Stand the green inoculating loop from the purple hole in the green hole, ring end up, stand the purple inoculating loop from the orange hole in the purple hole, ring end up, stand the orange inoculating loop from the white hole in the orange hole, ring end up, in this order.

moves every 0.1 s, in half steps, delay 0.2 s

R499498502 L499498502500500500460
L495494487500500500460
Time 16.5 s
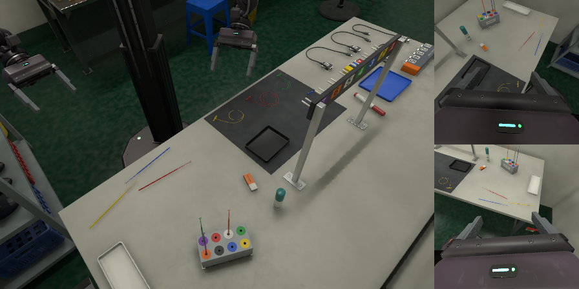C553 R378633390564561453454481413110e279576474 L501641425477567429407507536110e529525454

L489488465500500500460
L485484439
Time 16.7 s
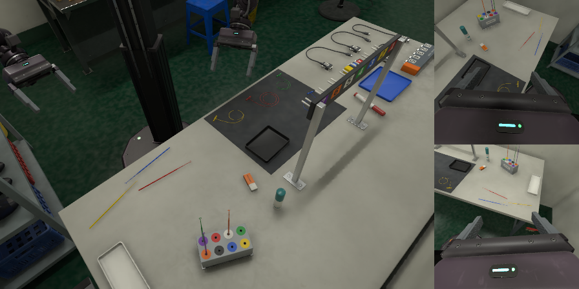C553 R378633390564561453454481413110e279576474 L501641425477567429407506536110e529525454

R497500503 L482480416500500500460
L484478403500500500460
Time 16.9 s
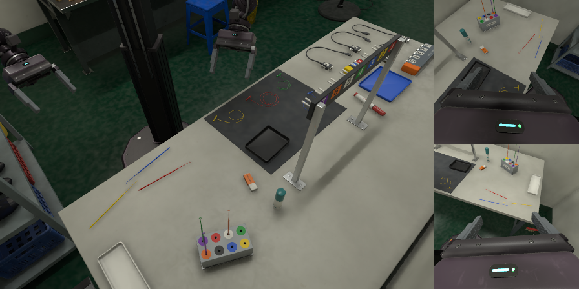C553 R378632390564561453454481413110e279576474 L500639420477567429407506536099e528522454

L483476399500500500460
L484476401500500500460
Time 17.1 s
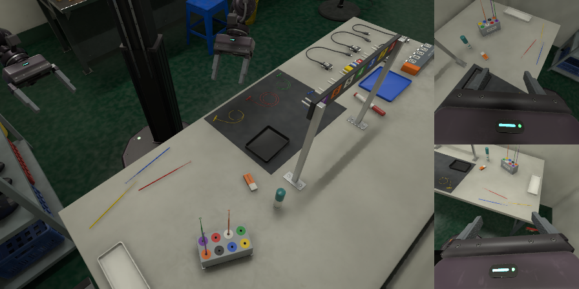C553 R378633390564561453454481413110e279576474 L498637409477567429407506536070e527519455

L484476401500500500469
L483474401498494499500
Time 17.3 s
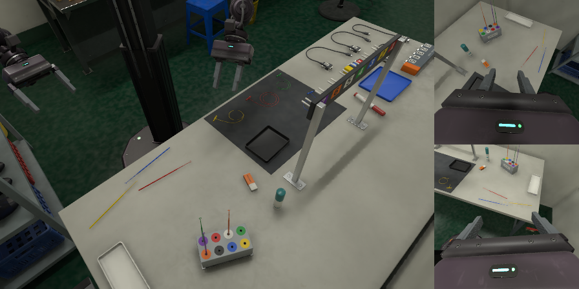C553 R377633390564561453454481413110e279576474 L497635397477567429407506536041e527516455

L481470400496486500500
L480466402493482501500
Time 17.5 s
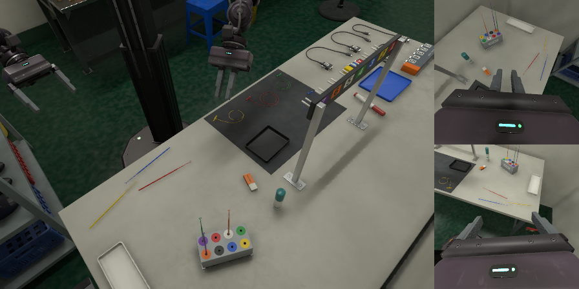C553 R378633390564561453454481413110e279576474 L495632386477567429407506536017e526515456

L479464403492480503500
L477462404492476503500
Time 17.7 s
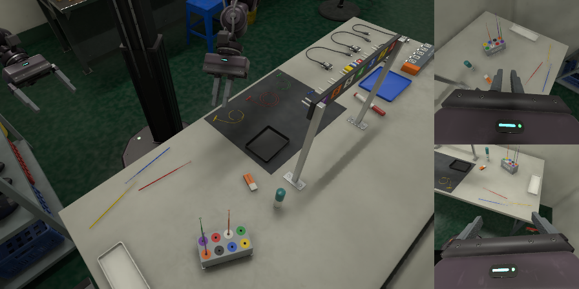C553 R378633390564561453454481413110e279576474 L493628372483564425404507528017e528519456

L476460406492474503500
L473458407490474502500
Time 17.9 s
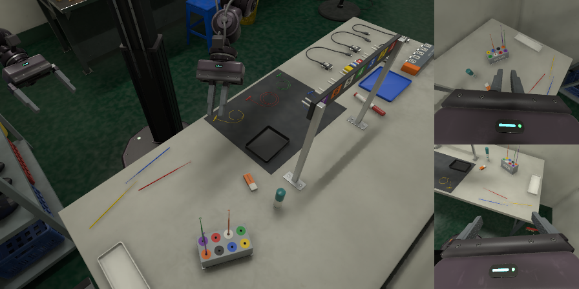C553 R378633390564561453454481413110e279576474 L490624361489562422402506519017e529524455

L472456409490474502500
L471454411489474504500
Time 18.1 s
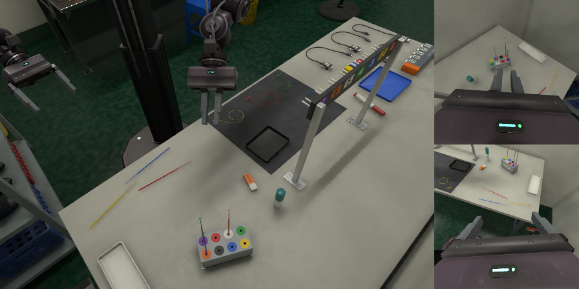C553 R378633390564561453454481413110e279576474 L488621352494560420401505511017e530527454

L470452410489472504500
L471454417492472503500
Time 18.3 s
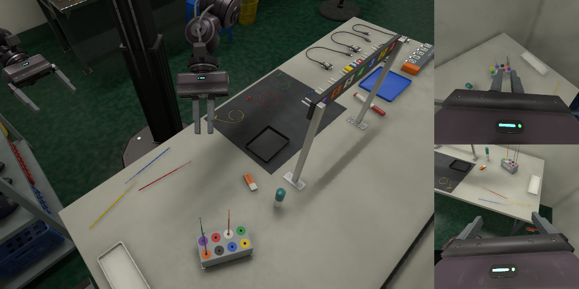C553 R378633390564561453454481413110e279576474 L485616342502557418400505501017e530536451

L472458424492474503500
L478468440492480503500
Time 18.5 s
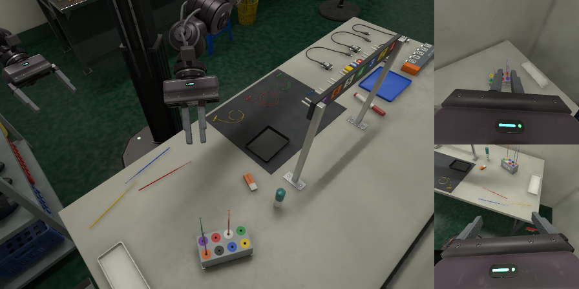C553 R378633390564561453454481413110e279576474 L482611331510554416401503490017e529547447

L485482459495486502500
L494492478
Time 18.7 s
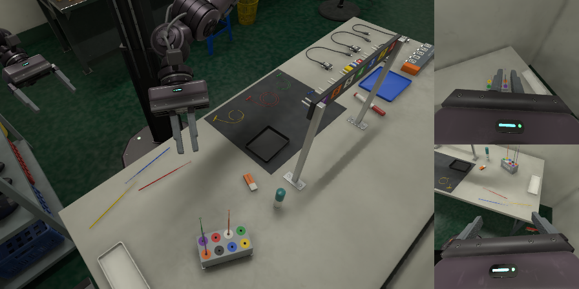C553 R377633390564561453454481413110e279576474 L479607323517552416402501481017e525558440

L498496495498498499500
hold
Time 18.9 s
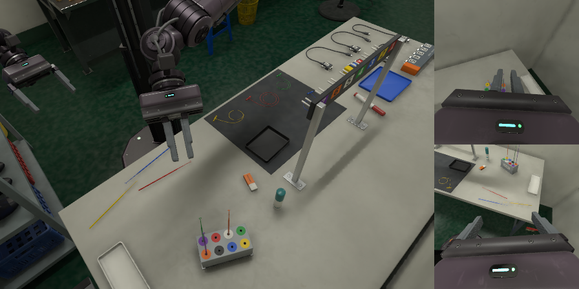C553 R377633390564561453454481413110e278576474 L478606319520551416403500476017e522563436

hold
hold
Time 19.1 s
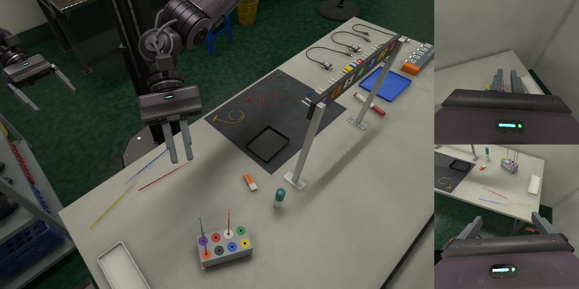C553 R377633390564561453454481413110e278576474 L478606319521550416403500476017e521564435

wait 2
L500496504
hold
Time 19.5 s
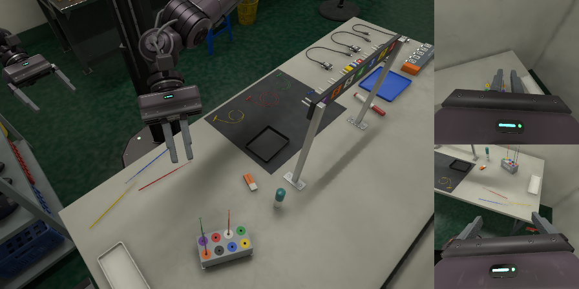C553 R377633390564561453454481413110e278576474 L478606318521550416403500476017e521564435

hold
L498498504
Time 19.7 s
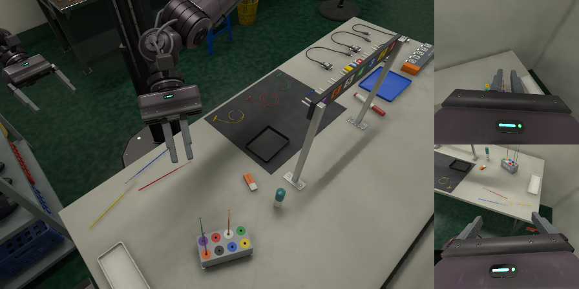C553 R377633390564561453454481413110e278576474 L478606319521550416403500476017e522564435

hold
R499500502
R499506502e501510498 L499504502e498502495
R499516502e501520498 L499514502e498512495
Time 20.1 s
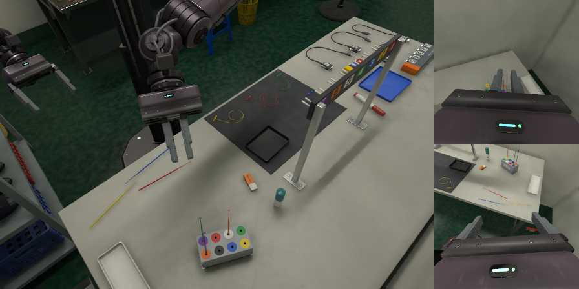C553 R377633390564561453454481413110e279576474 L478606319521550416403500476017e522564435

R499526502e501530498 L499524502e499528497
R499534502e501538498 L499536502e499540497
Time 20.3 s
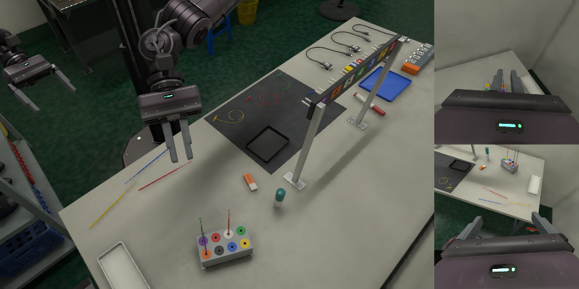C553 R377633390564561453454481413110e279576474 L478606319521550416403500476017e522564435

R499544502e501544498 L499544502e498544499
R501550503e503546499 L499548502e498546499
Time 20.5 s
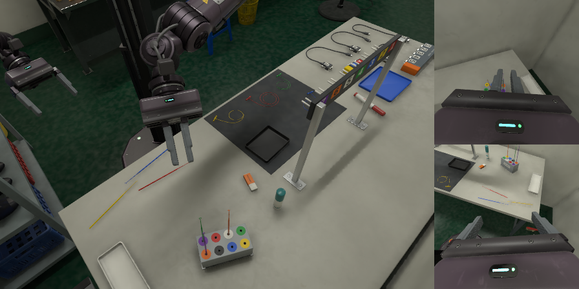C553 R377636390564561453454481413110e279579474 L478609319521550416403500476017e522567435

R500544504e503542499 L500544504e498542499
R498538504e501538498 L500538504e499540497
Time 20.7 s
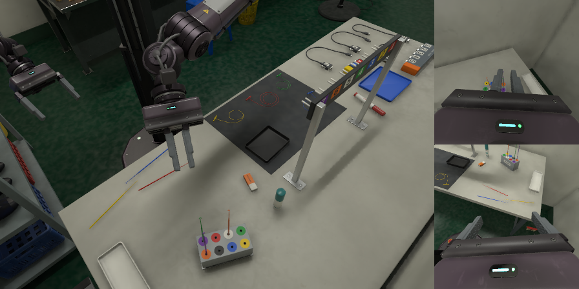C553 R377641390564561453454481413110e279584474 L478614319521550416403500476017e522571435

R497534501e499538497 L498532504e499540497
R499536502e501540498 L499534502e497542497
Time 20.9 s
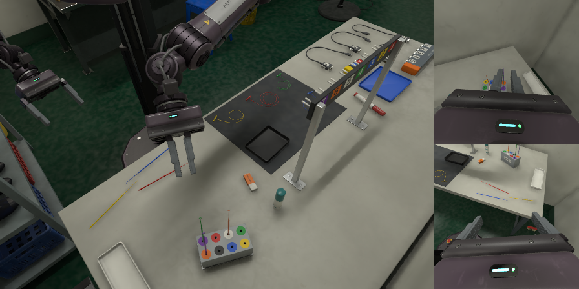C553 R378647390564561453454481413110e279589474 L478620319521550416403500476017e521576435

R499534502e501540498 L499534502e499540497
R499538502e501540498 L499538502e499542497
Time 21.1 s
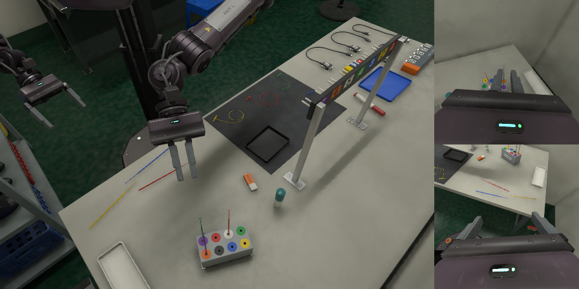C553 R378652390564561453454481413110e279595474 L478625319521550416403500476017e522582435

R499536502e501540498 L499536502e498542499
R499534502e501538498 L498534504e499540497
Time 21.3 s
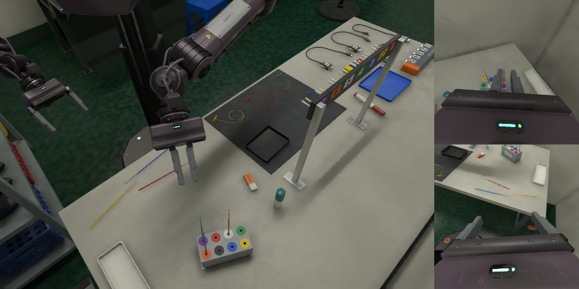C553 R378656390564561453454481413110e279599474 L478629319521550416403500476017e522586435

R498536504e501540498 L498536504e499540497
R498540504e501542498 L501538503e499544497
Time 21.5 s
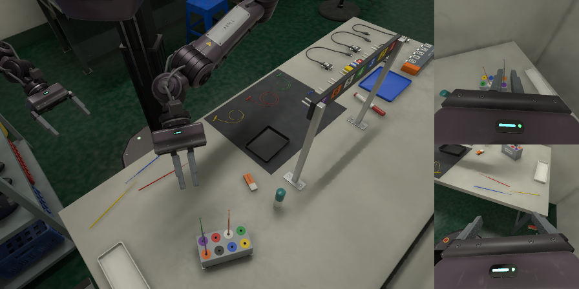C553 R378660390564561453454481413110e279604474 L478633319521550416403500476017e522591435

R499538502e501542498 L501536503e498544499
R499536502e501540498 L499536502e499542497
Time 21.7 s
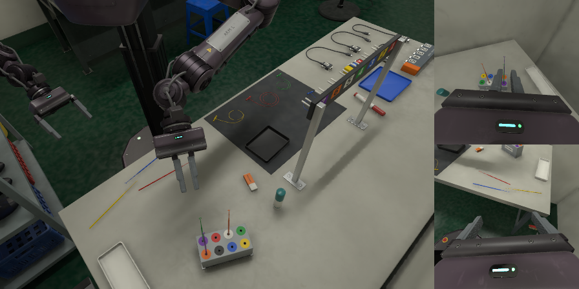C553 R377664390564561453454481413110e279606474 L478637319521550416403500476017e522593435

R501538503e501542498 L499538502e497542497
R499540502e501542498 L499538502e499544497
